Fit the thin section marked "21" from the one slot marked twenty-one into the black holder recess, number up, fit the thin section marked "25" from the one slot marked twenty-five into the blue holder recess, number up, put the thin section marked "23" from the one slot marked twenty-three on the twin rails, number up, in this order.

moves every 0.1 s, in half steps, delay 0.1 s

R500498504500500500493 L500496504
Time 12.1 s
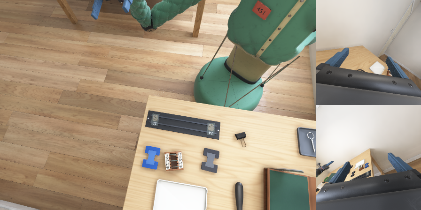C570 R458602360483507402408534518110e476713463 L584608205410507458457482589110e755609262

R504498498502498502500
R507500487508496503486
R514502475511496505500 L500498502
R520504460511496507492
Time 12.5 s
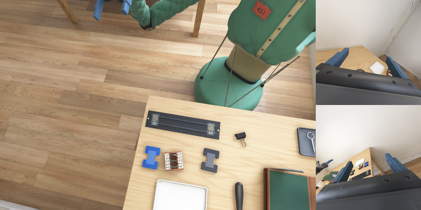C570 R459603357485511402407531518096e474711463 L584608205410507458457482588110e755609262

R527510445513494507500
R532512433513494507493
R539516422511494507500
R542520418511494505493e478486436
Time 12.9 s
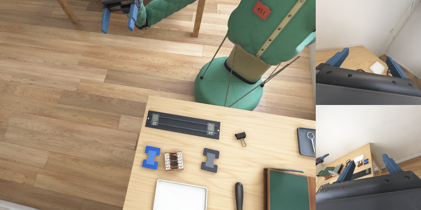C570 R465605344488519403405525517081e467705459 L584608204410507458457482588110e755609262

R544524413511494505500e481488427
R542524414511494505493e485490427
R542526416511494505500e491492425
R544528415511492507493e495492422
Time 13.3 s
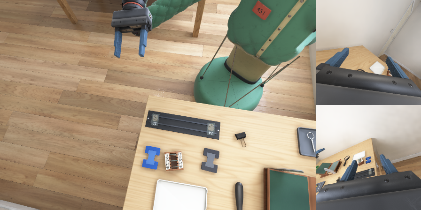C570 R474611324491526404403519514067e463702445 L584608204410507458457482588110e755609262

R544532413513492507500
R542532414511494505492
R540532418511494505500 L500496504
R540536418511492505493
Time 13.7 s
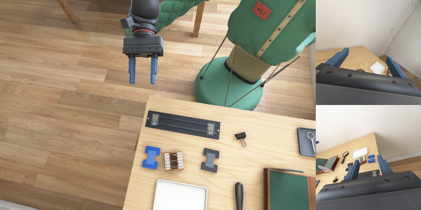C570 R484618305495534406402514511052e462700429 L584608204410507458457482588110e755609262

R540538418511492505500
R542540418511492505493
R541542420511492505500
R539544422511492507500e522506436
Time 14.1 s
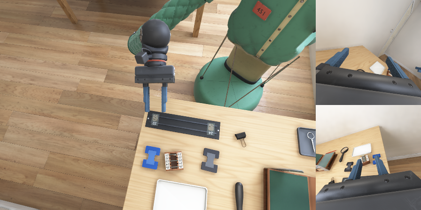C570 R493627286499542409401509506038e464699414 L584608204410507458457482588110e755609263

R537546426511492505500
R536548430511492505500
R529546443509492505500
R524544452509492505500
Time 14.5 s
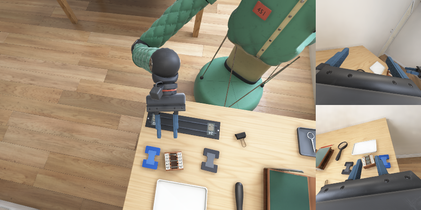C570 R501638270502549413400504500038e468700401 L584608204410507458457482588110e755608262

R519540464511492505500
R514536477511492505500
R507530487508492503500
R504522496504494502500
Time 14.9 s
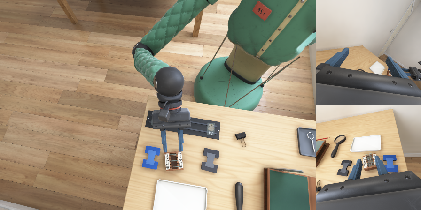C570 R505648262505556417400501494038e470700397 L584608204410507458457482588110e755608263

R500512500
hold
hold
hold
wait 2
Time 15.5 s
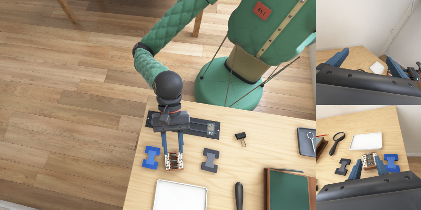C570 R505650261506557418400500493038e470700397 L584608204410507458457482588110e755608263

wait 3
R500496504
R500494504
R500494504
hold
hold
R500504502
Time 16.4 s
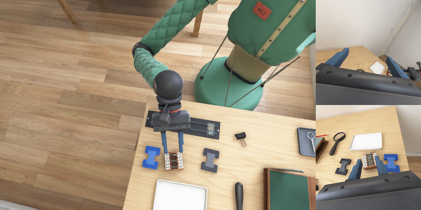C570 R505650262506557418400500493038e470700397 L584608204410507458457482588110e755608262

R500510500500500500497
R500518498
R498524500
R498524502500500502500
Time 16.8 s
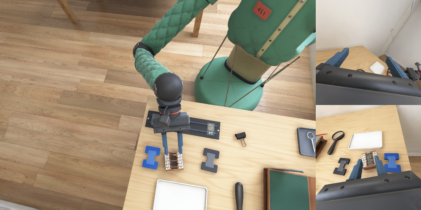C570 R505653261506557418400500492035e470701398 L584608204410507458457482588110e755608262

R500520502
R500514502
R500510502
hold
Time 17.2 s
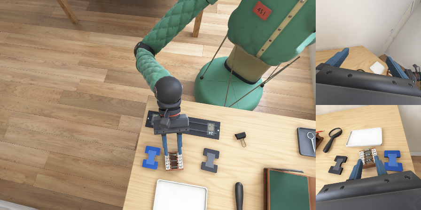C570 R504658261506557418400499493035e471703400 L584608204410507458457482588110e755608262

hold
R500496502500500500486
hold
hold
hold
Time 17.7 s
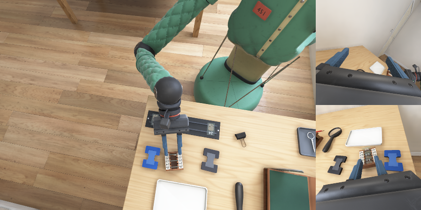C570 R504658261506557418400500492034e471703401 L584608204410507458457482588110e755608262

hold
hold
R500498504500500500493
R500498504500500500504
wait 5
R500494502
R500490502
R500486502
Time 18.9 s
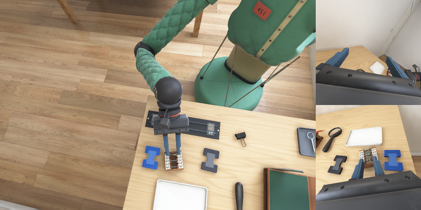C570 R505658261506558418400500492026e471703401 L584608204410507458457482588110e755608262

R500482502
R500476502
R500472502
R500468504
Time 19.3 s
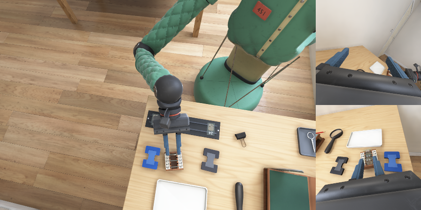C570 R505655261506558418400500492026e470702399 L584608204410507458457482588110e755608262

R500466504
R500468502
R500466502e498488480
R498472502499492512500e491482487
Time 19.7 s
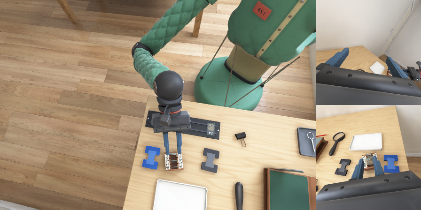C570 R505649261506558418400500492026e469698396 L584608204410507458457482588110e755608262

R500478502498482526500
R500486504496470543500
R500492504495458557500
R500496502495448573500
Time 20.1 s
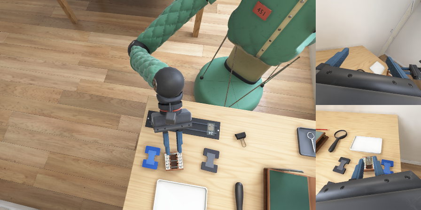C570 R505644261505558418404481480026e464692396 L584608204410507458457482588110e755609262

R500496502494442583500
R500496504494438587500
R500498504496436589500
R498498504494436589500
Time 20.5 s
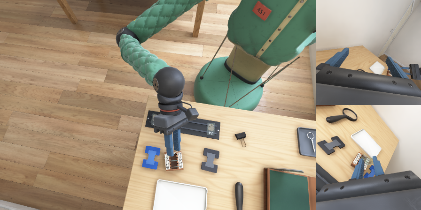C570 R505644261505557418448432449026e452676402 L584608204410507458457482588110e755608263

R498496504494436589500
R500496504494438587500
R500496502494438587500
R500496502495446577500
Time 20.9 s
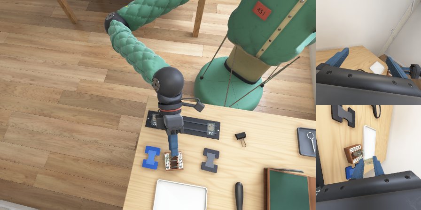C570 R505644261506557418527420446026e444659408 L584608204410507458457482588110e755608263

R500496504498454564500
R507498511505468548500
R514498521511484529500
R525498534512490523500
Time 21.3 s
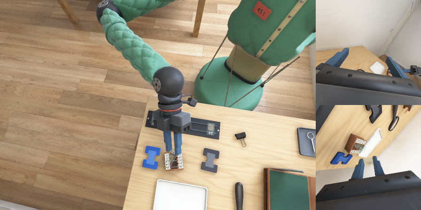C570 R505645262505559419577446465026e440646410 L584608204410507458457482588110e755608263

R535502547514492523500
R546508562514492521500
R553516571514490521500
R553524573516488521500
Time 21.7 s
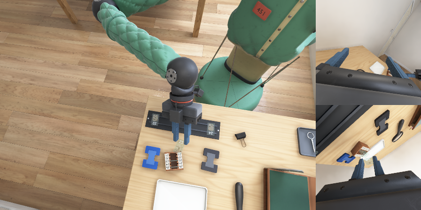C570 R513646271500567426587463467026e439639409 L584608204410507458457482588110e755608263

R553534571516488521500
R544540558516488519500
R535544547516488519500
R525542534518488518500
